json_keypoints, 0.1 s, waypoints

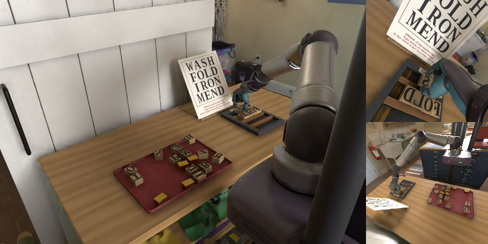R 612 -424 36, 1 0 -100, 100 -3 1, 18, tips 15 24 124, 14 69 125, 7 45 62, -10 43 56, -22 42 50. Base. Camera -162 502 636, 70 -52 -49, -62 -79 -3
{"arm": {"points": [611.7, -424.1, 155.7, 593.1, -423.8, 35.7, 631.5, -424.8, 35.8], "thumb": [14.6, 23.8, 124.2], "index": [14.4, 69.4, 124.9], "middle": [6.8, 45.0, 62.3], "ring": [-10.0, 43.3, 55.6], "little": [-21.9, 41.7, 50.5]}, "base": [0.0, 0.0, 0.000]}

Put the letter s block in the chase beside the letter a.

{"arm": {"points": [612.4, -426.9, 155.1, 600.4, -426.8, 35.1, 625.0, -427.4, 35.1], "thumb": [14.6, 25.2, 123.7], "index": [14.5, 68.0, 124.4], "middle": [6.8, 45.0, 62.2], "ring": [-10.3, 42.7, 55.9], "little": [-21.4, 41.3, 50.8]}, "base": [-0.1, -0.1, 0.000]}
